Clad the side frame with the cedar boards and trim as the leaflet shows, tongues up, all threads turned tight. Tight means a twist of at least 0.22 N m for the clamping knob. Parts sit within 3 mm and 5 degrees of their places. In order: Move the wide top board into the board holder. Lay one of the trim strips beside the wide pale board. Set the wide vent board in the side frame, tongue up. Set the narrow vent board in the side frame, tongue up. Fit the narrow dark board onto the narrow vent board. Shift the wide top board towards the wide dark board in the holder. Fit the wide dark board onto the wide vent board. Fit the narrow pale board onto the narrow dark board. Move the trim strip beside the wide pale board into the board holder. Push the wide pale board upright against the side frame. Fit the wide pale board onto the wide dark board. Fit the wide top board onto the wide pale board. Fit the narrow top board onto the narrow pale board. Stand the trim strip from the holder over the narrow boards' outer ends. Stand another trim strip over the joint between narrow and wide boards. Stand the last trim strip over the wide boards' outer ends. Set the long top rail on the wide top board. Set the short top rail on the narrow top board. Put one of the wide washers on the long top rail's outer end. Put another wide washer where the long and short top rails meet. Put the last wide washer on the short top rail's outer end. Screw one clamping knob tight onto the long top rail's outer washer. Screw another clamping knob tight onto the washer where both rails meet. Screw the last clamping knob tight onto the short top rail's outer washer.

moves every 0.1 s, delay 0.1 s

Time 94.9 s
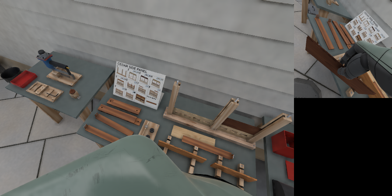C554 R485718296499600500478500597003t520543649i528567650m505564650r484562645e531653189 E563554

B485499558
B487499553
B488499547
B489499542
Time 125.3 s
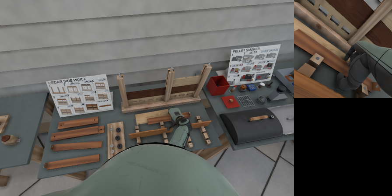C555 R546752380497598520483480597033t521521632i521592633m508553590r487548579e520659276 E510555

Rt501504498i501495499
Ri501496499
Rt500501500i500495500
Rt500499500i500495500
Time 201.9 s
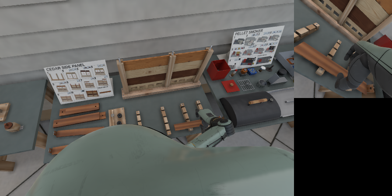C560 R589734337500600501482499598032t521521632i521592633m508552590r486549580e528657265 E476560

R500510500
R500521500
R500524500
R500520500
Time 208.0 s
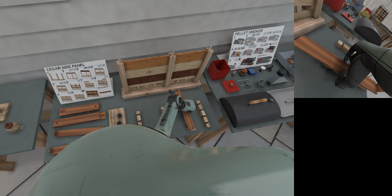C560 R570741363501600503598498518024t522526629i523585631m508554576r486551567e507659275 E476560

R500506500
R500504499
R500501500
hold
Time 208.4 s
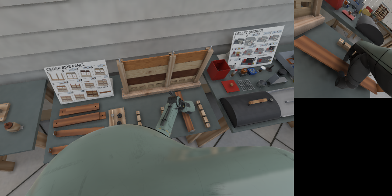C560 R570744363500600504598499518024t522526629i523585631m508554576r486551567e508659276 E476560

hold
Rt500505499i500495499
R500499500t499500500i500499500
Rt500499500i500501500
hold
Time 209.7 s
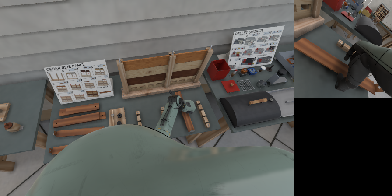C560 R570738363500600505598499518034t520519634i521593636m508552588r486548578e506660272 E476560

R506477470509500502500r500500501
R509484459512500503500
R511492450515499503500
R510500448517500503500
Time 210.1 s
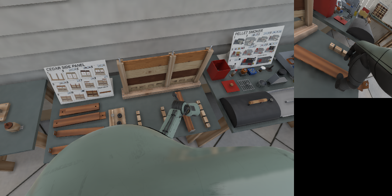C560 R573729349497598520598499518034t521520634i521593636m508552589r486548580e499664252 E476560

R509504453517500503500
R508507458516500503500
R505512468514500503500
R503517479513500503500
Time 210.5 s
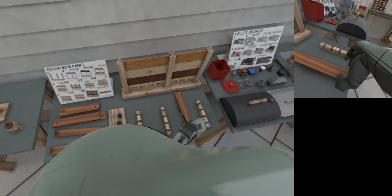C560 R576730332492591541598500519034t521520634i521593636m508552589r486548580e490665241 E476560

R502513489509501502500
hold
R499500499
hold
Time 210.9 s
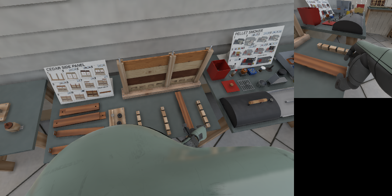C560 R577735327490585553598500518034t521520634i521593636m508552589r486548580e486664239 E476560

R500501500
R500510500
R500520500
R500525500
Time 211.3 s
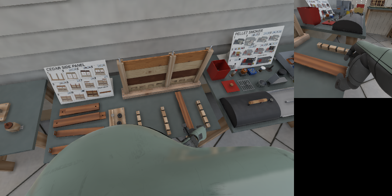C560 R576737326490585552598500518034t521520634i521593636m508552589r486548580e487664239 E476560

R501524500
R500516500
hold
R500500499
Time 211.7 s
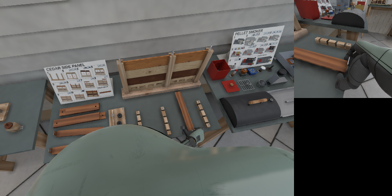C560 R576746326490585552598500518034t521520634i521593636m508552589r486548580e489665241 E476560

hold
R500500500t500501498i500499498
Rt501505495i501496495
R500500500501499500500i501495495
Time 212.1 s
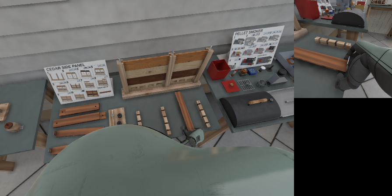C560 R576746326490585552598500518033t521520633i521592634m508552589r486548580e490665241 E476560

R500500500t501504497i501496497
R500500500500500500500i500496499
Rt500499501i500498500
Rt499499502i500498499m500500499r500500499
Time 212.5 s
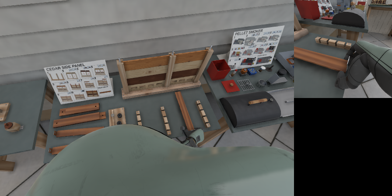C560 R576746326490584553598500519026t522524629i522587630m508552589r486548580e490665241 E476560

Rt499502502i500497499m500500496r500500497
Rr500500496
Rt501506497i501495500m500500496
Ri501495499m500500496r500500497
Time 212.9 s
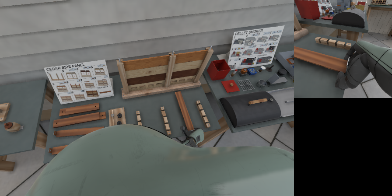C560 R577746326490584553598500519025t521524631i522586630m508552585r486548576e490665241 E476560

Rm500500496r500500497
Rm500500496r500500497
R500499500m500500496r500501497
R500491501m500500496r500501497
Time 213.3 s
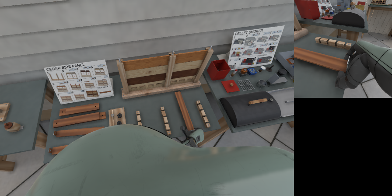C560 R576746326490584553598500519025t522525629i523586630m508552581r486548573e490665241 E476560

R499481502499500500500
R499474504m500501497r500501497
R498471505
R498467506
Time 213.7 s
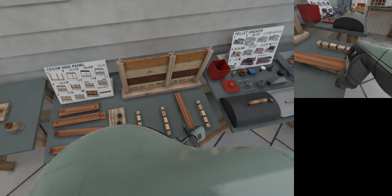C560 R576738327490585552598500518025t522526629i523586630m508553576r486550569e488665240 E476560

R498464508r500502499
R498460512
R497456515
R497455517
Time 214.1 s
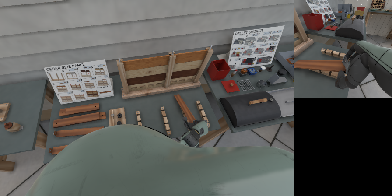C560 R575721332490585552598500518025t522526629i523586630m508553576r486552568e486664238 E476560

R497456519
R496457524
R495457528
R494458531
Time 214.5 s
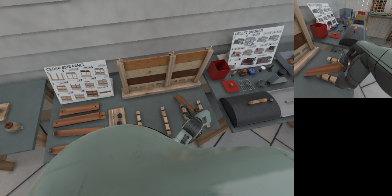C560 R574701341490585552598500518025t522526629i523586630m508553576r486552568e490665240 E476560

R494458534
R493461536
R493463538
R493465541
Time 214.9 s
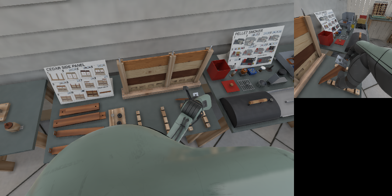C560 R570682358490585552598500518025t522526629i523586630m508553576r486552568e500664253 E476560

R492467542
R494469543
R497469543
R502468543
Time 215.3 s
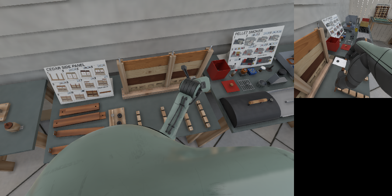C560 R568669375490585552598500518025t522526629i523586630m508553576r486552568e506662266 E476560

R508469542
R519474538
R532480533
R543488525
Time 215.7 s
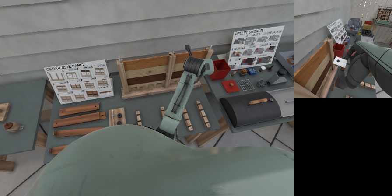C560 R574657392490585552598501519025t522526629i523586630m508553576r486552568e515654285 E476560

R550494518
R552497515
R550498516
R538500520
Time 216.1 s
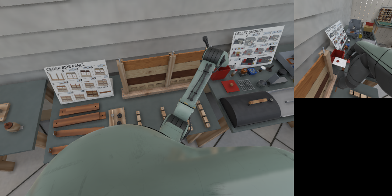C560 R595655402489585551598501519025t522526629i523586630m508553576r486552568e527644296 E476560

R524500524
R511500526
R503500527
R498500525
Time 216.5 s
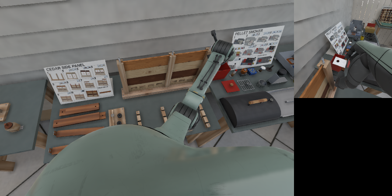C560 R604654412489585551598501519025t522526629i523586630m508553576r486552568e535634304 E476560

R496500521
R497501513
hold
hold
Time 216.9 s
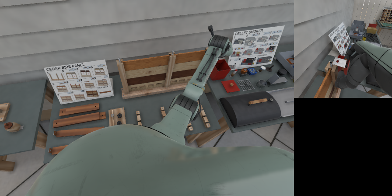C560 R603654420490585552598501519025t522526629i523586630m508553576r486552568e535628310 E476560

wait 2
R500500500
hold
R500500500
hold
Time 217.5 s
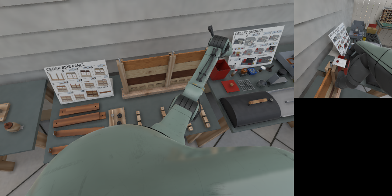C560 R603655420490585552598500519025t522526629i523586630m508553576r486552568e535629310 E476560

hold
R499500507500501500500
R498500514500502500500
R497501515
R497504513500501501500
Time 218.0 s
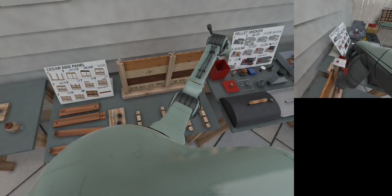C560 R603655424491585552599501517025t522526629i523586630m508553576r486552568e535626313 E476560

R498507507
R500510502
R500516499
R500519500
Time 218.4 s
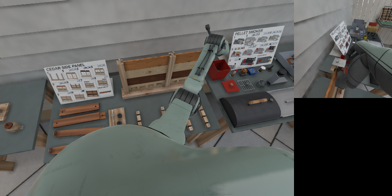C560 R602660427490585552599501516025t522526629i523586630m508553576r486552568e535624315 E476560

R500516500
R499510500
R499505500
hold
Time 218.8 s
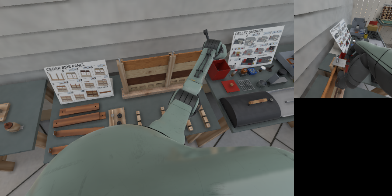C560 R602665427490585552599501516025t522526629i523586630m508553576r486552568e535625314 E476560

hold
R500500500t500502499i500497499
Rt500499500i500499500
R500499500i500501500
Rt500499500
R500499500t500499500i500501500
Rt500498500i500501500
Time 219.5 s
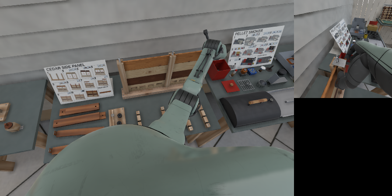C560 R602665427490585552599501516027t522524629i522588631m508553576r486552568e535625314 E476560

Rt499495504i499505504m500500501r500500501
Rt497495506i498506507m500499506r500498505
Ri498505505m500500507r500499506
R500499499i499501502m500500507r500499506
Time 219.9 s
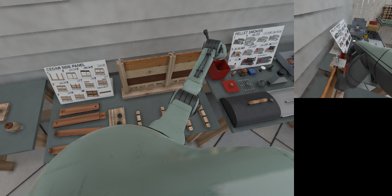C560 R602665427490585552599501516035t520519634i521594636m508553579r486551571e535625314 E476560

R502496491m500500507r500499506
R503493480m500499506r500498505
R502490468t501500500r500498504
R501489460500499500500m500500502
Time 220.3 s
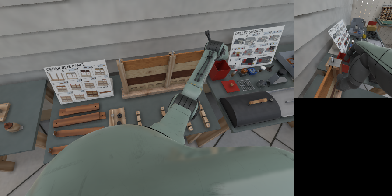C560 R603662419490585552599501516035t520519635i520594637m508552588r486549579e534631308 E476560

R492496459499497500500
R478506462497495499500
R468513465496493499500
R464516468496492500500
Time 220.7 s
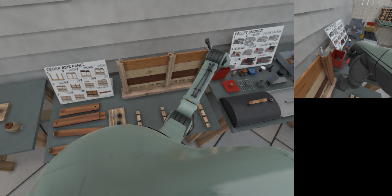C560 R597662404489586550598500521035t520519635i520594637m508552589r486548579e530641299 E476560

R463518469497492500500
R463518470497492499500
R462518471496492499500
R461519472496492499500
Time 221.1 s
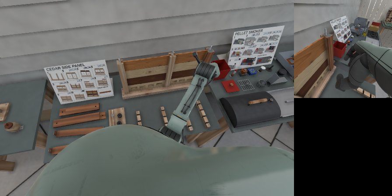C560 R581670390485589544595500532035t520519635i520594637m508552589r486548579e520652285 E476560

R461519472497492499500
R462519471497492500500
R462519471496492500500
R463519471496492499500
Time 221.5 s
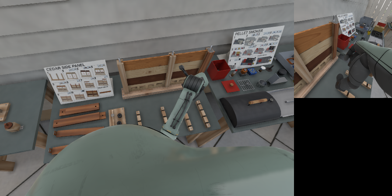C560 R564678377482591538591500542035t520519635i520594637m508552589r486548579e510660272 E476560

R468516475497493499500
R476512482498494499500
R486507490
hold
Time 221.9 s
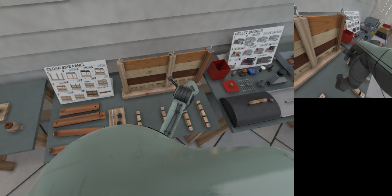C560 R552684367481593533586500551035t520519635i520594637m508552589r486548579e502663259 E476560

R499501500
hold
hold
B503500505
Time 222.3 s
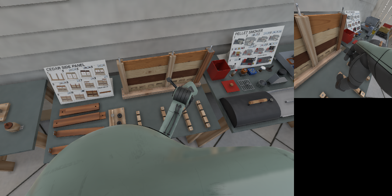C560 R551684367481592533586500551035t520519635i520594637m508552589r486548579e501664258 E476560

B509500516
B518501531
R498501502 B526501543
R497501503 B530501550
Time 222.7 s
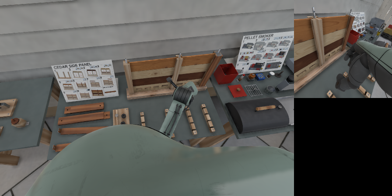C560 R551684367480592533586500551035t520519635i520594637m508552589r486548579e501664257 E476560

B531501552
R499499499500499500500 B529501549
R500499498 B523501540
R501500499500500500500 B515501527
